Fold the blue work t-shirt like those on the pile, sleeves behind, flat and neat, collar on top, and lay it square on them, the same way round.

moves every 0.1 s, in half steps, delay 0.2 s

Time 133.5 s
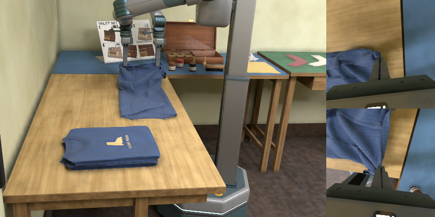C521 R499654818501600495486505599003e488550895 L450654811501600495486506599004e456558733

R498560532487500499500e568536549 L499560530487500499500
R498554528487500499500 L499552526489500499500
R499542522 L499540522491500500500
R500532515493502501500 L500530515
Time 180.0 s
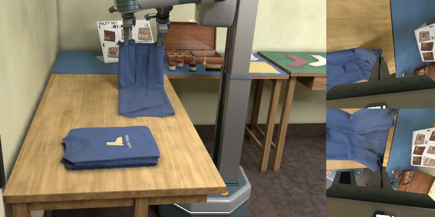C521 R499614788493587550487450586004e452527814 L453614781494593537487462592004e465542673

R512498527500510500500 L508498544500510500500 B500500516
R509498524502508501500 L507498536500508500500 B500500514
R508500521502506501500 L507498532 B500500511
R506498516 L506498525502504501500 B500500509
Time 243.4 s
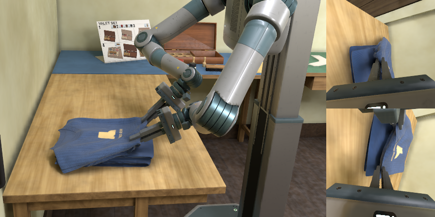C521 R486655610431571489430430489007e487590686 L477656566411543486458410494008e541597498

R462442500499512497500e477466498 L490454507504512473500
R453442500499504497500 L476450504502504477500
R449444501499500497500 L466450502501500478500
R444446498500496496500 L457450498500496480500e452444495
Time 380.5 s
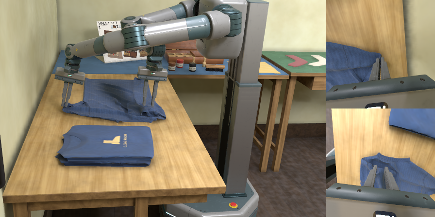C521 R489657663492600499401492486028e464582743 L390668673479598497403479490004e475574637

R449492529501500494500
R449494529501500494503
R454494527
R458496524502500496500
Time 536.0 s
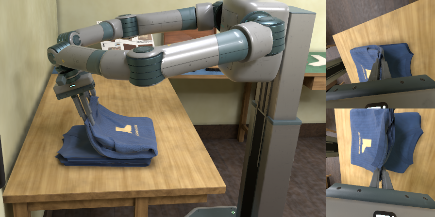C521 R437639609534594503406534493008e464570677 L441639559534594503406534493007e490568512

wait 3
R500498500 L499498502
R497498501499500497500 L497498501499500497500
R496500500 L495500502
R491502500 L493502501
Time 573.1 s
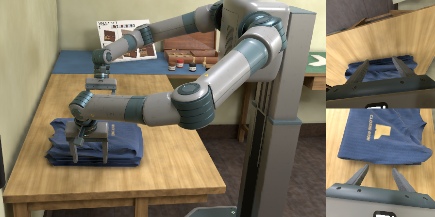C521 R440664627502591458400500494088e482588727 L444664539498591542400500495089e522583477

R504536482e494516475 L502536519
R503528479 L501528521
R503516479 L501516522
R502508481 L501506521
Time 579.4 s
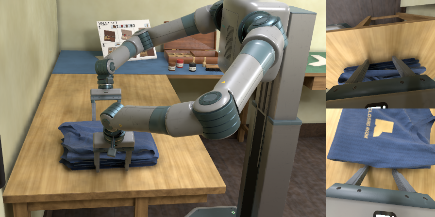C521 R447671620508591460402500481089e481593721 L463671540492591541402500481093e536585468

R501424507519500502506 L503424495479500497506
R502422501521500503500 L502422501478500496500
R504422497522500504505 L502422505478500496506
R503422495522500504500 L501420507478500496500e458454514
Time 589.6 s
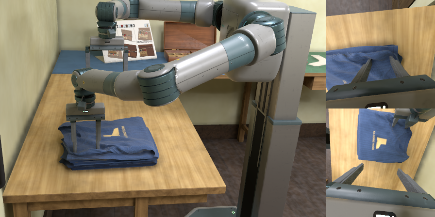C521 R449615613500600500402500482128e464552697 L438662554500600500402500479068e500578499

L501498489
L501498489
L502498492
L501498494
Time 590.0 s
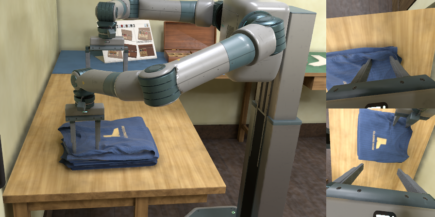C521 R449615613500600500402500482128e464552697 L438662553500600500402500479068e501577498

hold
hold
hold
hold
hold
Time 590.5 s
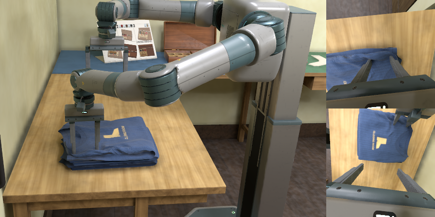C521 R449615613500600500402500482128e464552697 L438662552500600500402500479068e501577497

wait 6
L503490499
L503480499
L502464501
L504452502500500500506
L504438500
L510428498500500500508
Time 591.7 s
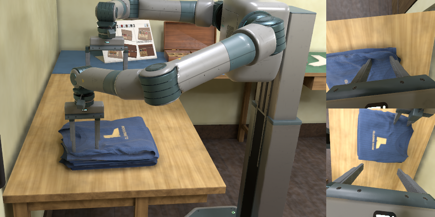C521 R449615613500600500402500482128e464552697 L438659551500600500402500479071e501576497

L518424495
L526424492500502500508e509458476
L532426488
L535426487500502500510
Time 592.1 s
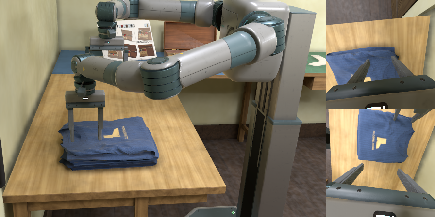C521 R449615613500600500402500481128e464552697 L439648551500600500402500479090e501571494

L538426489
L538426489500502500509
L540428490
L540428490500502500510
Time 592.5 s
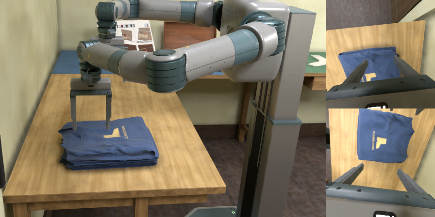C521 R449615613500600500402500482128e464552697 L444636549500600500402500480109e504565489

L542428491
L542430491500500500506
L539436492
L536444495501500498504
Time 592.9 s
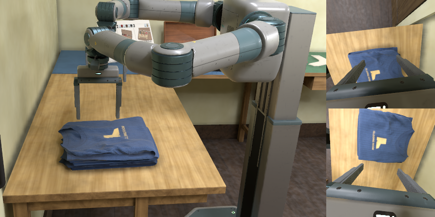C521 R449615613500600500402500482128e464553697 L451625547499600500402499481125e508559485

L531456495
L524468496
L516480499
Le500490500
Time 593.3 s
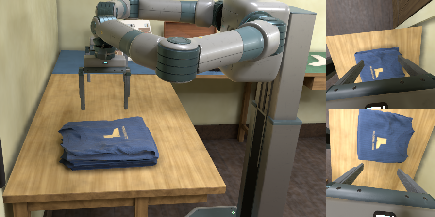C521 R449615613500600500402500482128e464553697 L456616546500600500402500481128e511555481

hold
hold
hold
L502498501
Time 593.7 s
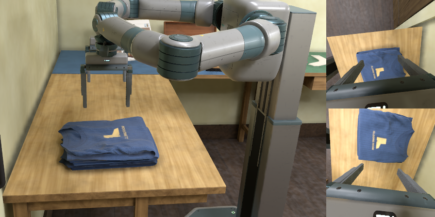C521 R449614613500600500402500482128e464552697 L457615546500600501402500481128e511553480

L504502502500500500496
L505508504
L508520506500500500491
L511532510
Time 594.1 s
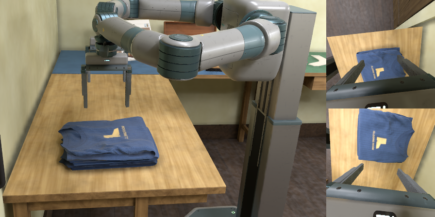C521 R449615613500600500402500481128e464552697 L457615546500600501402500481124e511553480

L515546511499500502488
L518556513499498502500
L520564514500498500487
L520568514500498500500
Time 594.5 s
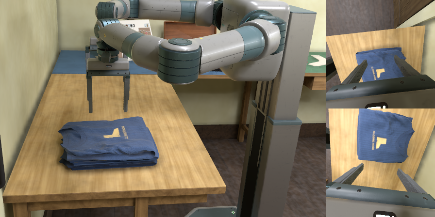C521 R449615613500600500402500482128e464552697 L459621547500600500402500481103e512556480

L520570514500498500488
L521570512
L521570512500498500490
L521570512e499536506
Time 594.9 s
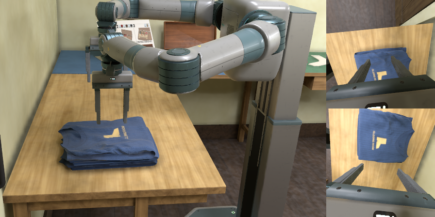C521 R449615613500600500402500482128e464552697 L462632549500600500402500480078e512562480

L518570513500500500489e499534506
L516572512
L514572509
L508572506
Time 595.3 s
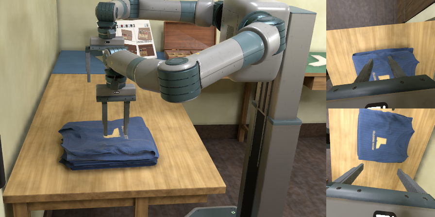C521 R449615613500600500402500482128e464552697 L465644551500600500402500479057e513568481

L507570503
L503562504
L504552502
L502540501499500502497
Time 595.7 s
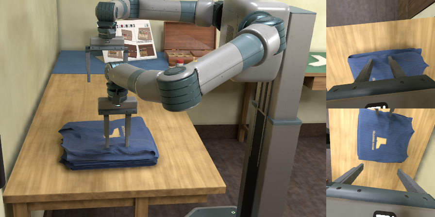C521 R449615613500600500402500482128e464552697 L466655551500600500402500479057e513574482

L502528501
hold
L502506501500500500500
hold
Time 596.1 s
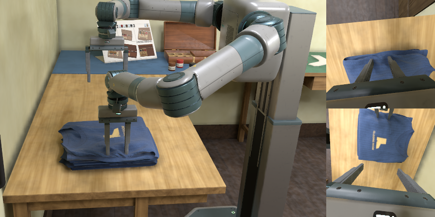C521 R449615613500600500402500482128e464552697 L466662551500600500402500480054e513578483

hold
L504502502500500500503
hold
hold
L504502502500500500497
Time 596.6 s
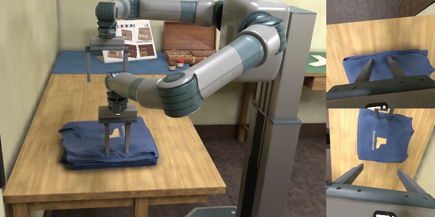C521 R449615613500600500402500482128e464552697 L466662551500600500402500480057e513578483

hold
hold
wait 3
L502502501500500500503
hold
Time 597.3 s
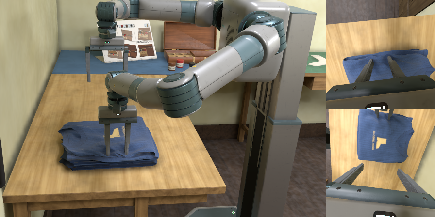C521 R449615613500600500402500481128e464552697 L466662551500600500402500479054e513578483

L502494501
L504486500
L504470502
L504458502500500500497
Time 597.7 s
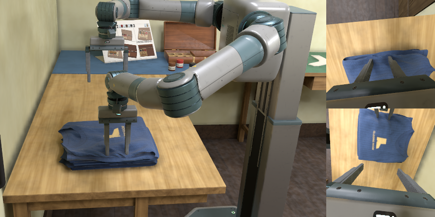C521 R449615613500600500402500482128e464552697 L466662551500600500402500479057e513578483

L502442501
L502432501500500500513
L500424500e490456498
L498424499500500500527
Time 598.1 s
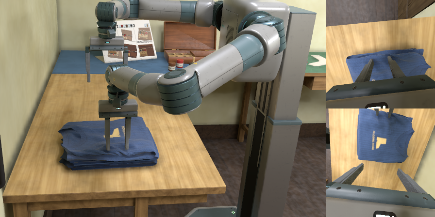C521 R449615613500600500402500482128e464552697 L466655551500600500402500479054e513576482

L493424497
L490424493500502500513
L486424491
L485424491500502500511
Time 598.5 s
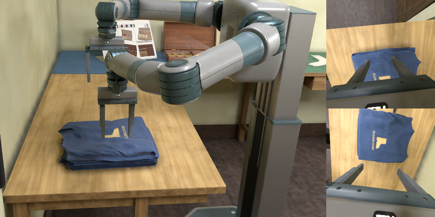C521 R449615613500600500402500482128e464553697 L465643551499600500402499479094e513569481

L485424491
L485426491498502499511
L484426488
L481428489500500500507
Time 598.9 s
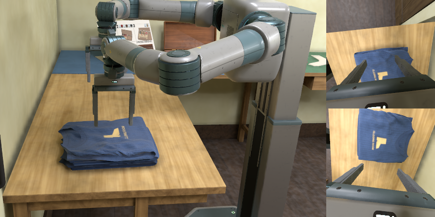C521 R449615613500600500402500482128e464552697 L462631549499600500402499481117e512563480

L484432488500500500500
L485440491500500500504
L486452491
L490464493
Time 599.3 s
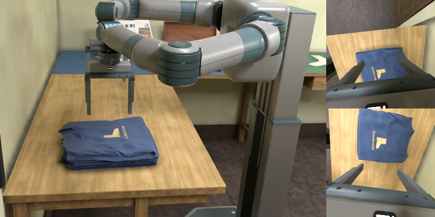C521 R449615613500600500402500482128e464553697 L459620547500600500402500481128e512557480

L495478496500502500500
L498486499
hold
hold
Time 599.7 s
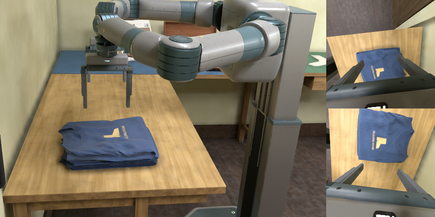C521 R449615613500600500402500481128e464553697 L457615546500600500402500481128e511554480

hold
R510498511 L509498500
R516498523 L518496499
R529498538 L529494498e512496488
R537498553 L539494496e516494485
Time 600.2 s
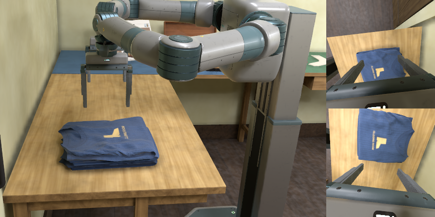C521 R449615613500600500402500481128e464553697 L457615546500600500402500482128e511554480

R548498567500502500500 L551492495500502500500e519490482
R557500577 L560492495e525494481
R562498584 L565490493
R563498587501502498500 L565490493500502500500
